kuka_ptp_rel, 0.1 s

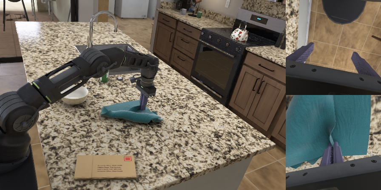R joints 70 42 0 46 -5 72 12, 261 -786 22, 3 1 -100, 99 14 3, 4. L joints -64 24 -24 98 -6 74 43, 387 -59 214, 0 0 -100, 0 100 0, 110. Torso joints 579. Camera -646 -221 697, 74 -46 -49, -46 -88 13

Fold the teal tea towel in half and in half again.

R: GRIP(5.1)
